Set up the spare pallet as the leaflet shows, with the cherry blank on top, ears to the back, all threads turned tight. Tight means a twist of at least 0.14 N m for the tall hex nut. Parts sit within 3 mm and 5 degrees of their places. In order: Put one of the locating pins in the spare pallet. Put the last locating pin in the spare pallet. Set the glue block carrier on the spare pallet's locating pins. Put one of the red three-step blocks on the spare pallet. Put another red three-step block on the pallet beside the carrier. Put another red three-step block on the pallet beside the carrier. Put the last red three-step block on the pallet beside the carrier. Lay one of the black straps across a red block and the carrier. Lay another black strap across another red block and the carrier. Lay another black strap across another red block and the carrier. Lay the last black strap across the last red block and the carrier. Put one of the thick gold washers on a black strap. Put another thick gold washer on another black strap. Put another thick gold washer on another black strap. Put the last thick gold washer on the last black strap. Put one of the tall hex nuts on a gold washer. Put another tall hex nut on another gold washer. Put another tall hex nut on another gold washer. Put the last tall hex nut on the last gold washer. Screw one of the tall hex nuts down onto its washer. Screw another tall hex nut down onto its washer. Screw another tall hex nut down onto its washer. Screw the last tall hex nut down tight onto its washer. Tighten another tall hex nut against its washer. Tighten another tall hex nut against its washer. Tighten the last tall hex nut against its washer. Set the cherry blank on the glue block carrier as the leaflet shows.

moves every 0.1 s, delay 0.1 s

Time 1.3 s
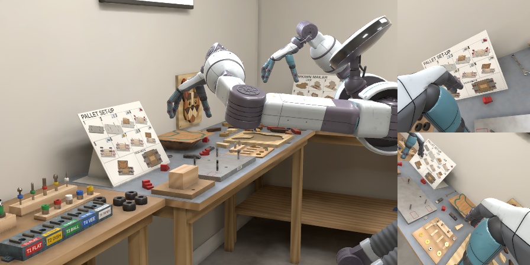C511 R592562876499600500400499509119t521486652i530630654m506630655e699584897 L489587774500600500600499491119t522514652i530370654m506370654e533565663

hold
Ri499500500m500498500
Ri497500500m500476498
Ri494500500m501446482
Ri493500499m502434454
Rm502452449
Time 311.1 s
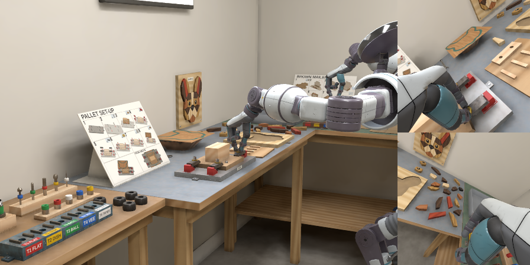C511 R681591981500600500425500566014t522534653i523582655m508555593e811569984 L540630812500600500580500440000t523454653i524428655m509445579e620576699

L501500501500505499500
L501500501500505500500
L501500501500504500500
L501500501500504500500
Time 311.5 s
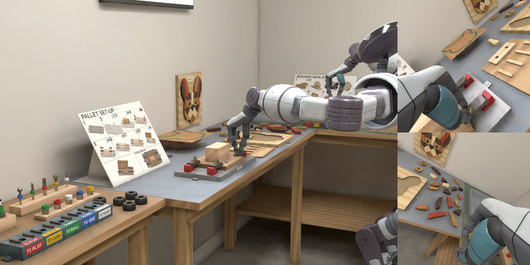C511 R681591981500600500425500566014t522534653i523582655m508555593e811569984 L540630812499600500576500435000t523454653i524428655m509445579e620576699

L501500501500505499500
L501500501500505499500e500504499
L501500501500505500500
L501500501500505500500
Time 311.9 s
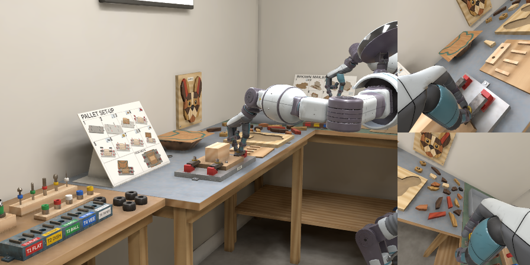C511 R681591981500600500425500566014t522534653i523582655m508555593e811569984 L540630812500600500572500431000t523454653i524428655m509445579e620577699

L501500501500505500500
L501500501500505499500
L501500501500505499500t502463483m500500499
L501500502500505500500
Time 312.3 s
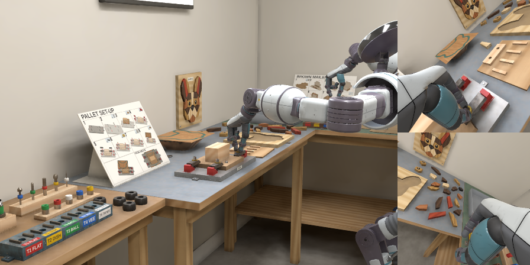C511 R681591981500600500425500566014t522534653i523582655m508555593e811569984 L540630812500600500568500426000t524454653i524428655m509445579e620577698

L501500502500505500500
L501500501500505500500
L501500501499507499500
L500500501500498500500
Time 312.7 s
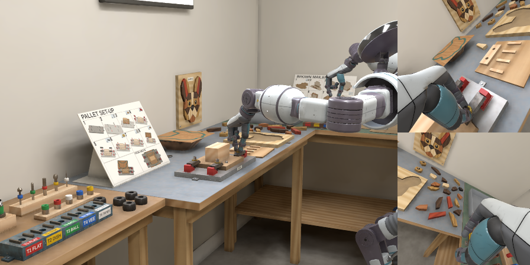C511 R681591981500600500425500566014t522534653i523582655m508555593e811569984 L540630812499600500563501422000t524454653i524428655m509445579e620577699

Lt501464483i508539480
hold
hold
hold
L500500500500501500500t500479492i504522491
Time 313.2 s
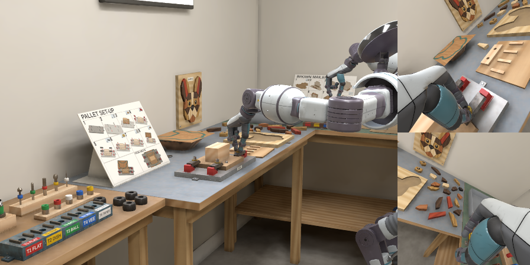C511 R681591981500600500425500566014t522534653i523582655m508555593e811569984 L540630812499600500565501424000t524455653i524428655m509445579e620577698

Lt500498499i500502499
Lt500501500i500499500
hold
Lt499500500
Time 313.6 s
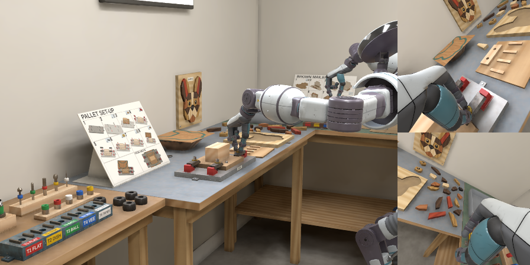C511 R681591981500600500425500566014t522534653i523582655m508555593e812569984 L540630812499600501564501423001t524457653i524426655m509445579e620577698

L500499501t500500499i500499500
L500494500t500504499i500496499
L500488500500498500500t499506499i499494499m500501506
L500487499500490499500t498506500i499496500m500501505
L500489498500482499500t498502500m500501510
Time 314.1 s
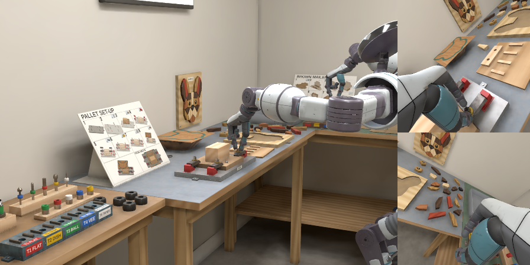C511 R681591981500600500425500566014t522534653i523582655m508555593e811569984 L539627812499600501565501424006t523461653i524423655m509445580e620577698

L499492497500478499500
L498495496500480500500m500499505e498501502
L498500496499486500500m500500503e497503502
L499503497499493500500m500500503
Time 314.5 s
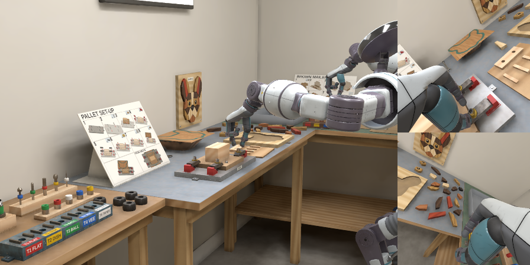C511 R681591981500600500425500566014t522534653i523582655m508555593e811569984 L539624811501600501583500444009t522463653i523421655m509446589e620576699

hold
L500502499t500500501
Lm500500501
L500500500
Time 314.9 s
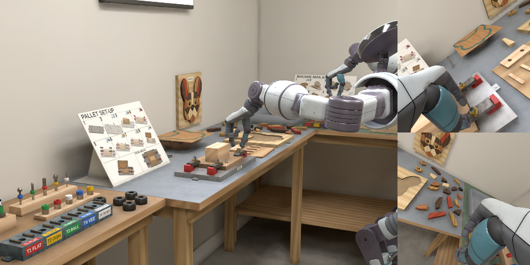C511 R681591981500600500425500566014t522534653i523582655m508555593e811569984 L539625810501600500586499450009t522463653i523421655m509446592e620577699

hold
hold
L501503503500505500500
L503506506500510500500
L503509506500509500500
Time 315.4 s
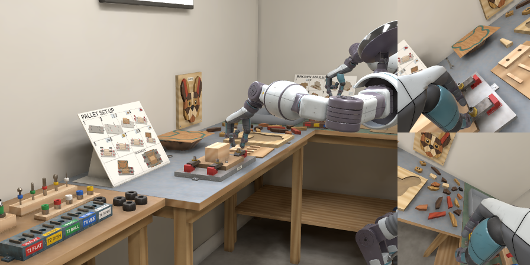C511 R681591981500600500425500566014t522534653i523582655m508555593e811569984 L539625811500600500584499446009t522463654i523421655m509446593e620577699

L502510504500506500500
L501509501
L500507500
hold
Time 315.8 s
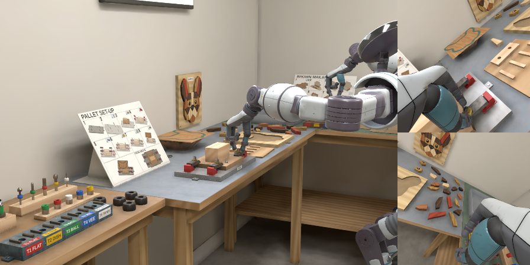C511 R681591981500600500425500566014t522534653i523582655m508555593e812569984 L540629812500600499580499439009t522463654i523421655m509446593e620576699

hold
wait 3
L500499500
hold
hold
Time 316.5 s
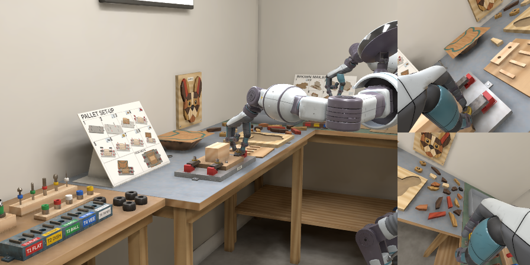C511 R681591981500600500425500566014t522534653i523582655m508555593e812569984 L540630812500600500580499440009t522463654i523421655m509446593e620576699

hold
Lt500495500i501505500
L500500500500501500500t500494500i501506500
Lt500494500i501507500
L500500500500500500500t500494500i501507500
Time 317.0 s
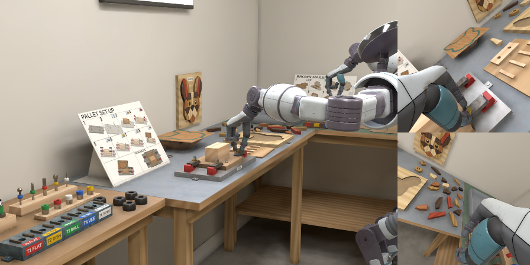C511 R681591981500600500425500566014t522534653i523582655m508555593e811569984 L540629812500600500579499439002t522458654i524425655m509446593e620576699

Lt500494499i500501499
Lt500492497i501509497m500500499
Lt502479492i504523491m500500497
L500500500500501500500t504467485i507536483m500501496
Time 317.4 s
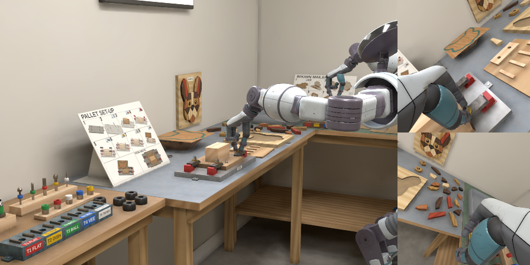C511 R681591981500600500425500566014t522534653i523582655m508555593e811569984 L540629812500600500579499439000t521455653i524427655m509446592e620576699

L500500501500507500500t505464483i508538481m500500496
L500500501500515500500m500500496
L500500501500519500500m500500496
L500500501500520500500m500500496e498504501
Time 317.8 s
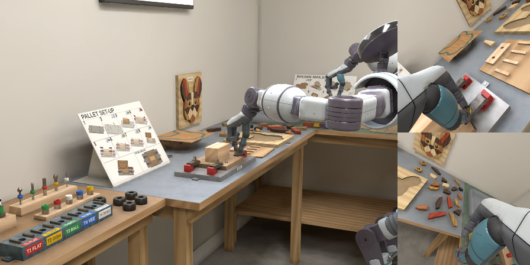C511 R681591981500600500425500566014t522534653i523582655m508555593e811569984 L540630812500600500570500429000t523454653i524428655m509446587e620576699

L500501501500520500500m500500496
L501500501500519499500
L501501502500517499500t501464483m500500496
L501501502500515499500
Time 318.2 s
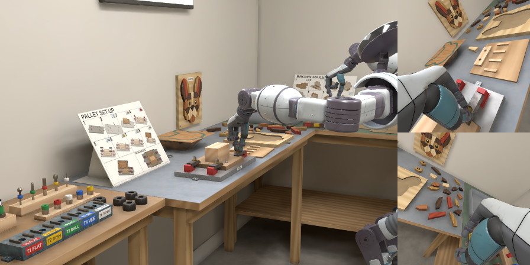C511 R681591981500600500425500566014t522534653i523582655m508555593e811569984 L539629812500600500549500413000t526454653i524428655m509446583e619577699

L502501502500511499500
L502501502500507499500t499464483m500498498
L502501502500505499500
L502501502500505500500
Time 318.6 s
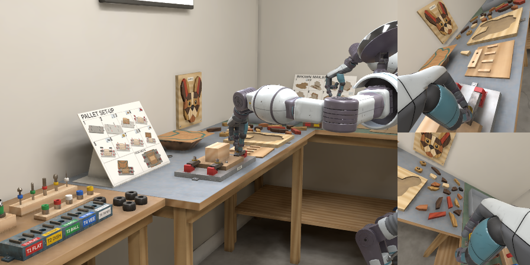C511 R681591981500600500425500566014t522534653i523582655m508555593e811569984 L539630812500600500537500407000t526455653i524428655m509445579e617577700

L502501502500505500500
L500500500500499500500t498464483i508538481
hold
L501500501
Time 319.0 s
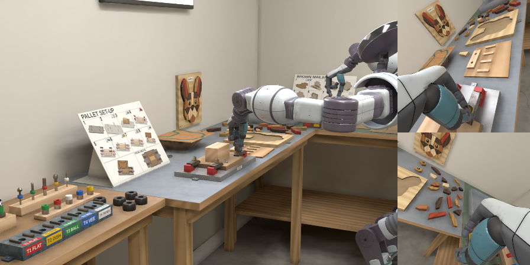C511 R681591981500600500425500566014t522534653i523582655m508555593e811569984 L539629812500600501536501407000t526455653i524428655m509444579e617577701

hold
hold
L500500500500500500500
Lt497464483
hold
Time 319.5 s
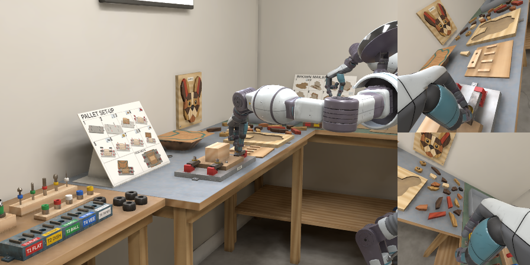C511 R681591981500600500425500566014t522534653i523582655m508555593e811569984 L539629812499600501536501407000t525455653i524428655m509444579e617577700

hold
Lt510475488i507535482
Lt510485493
hold
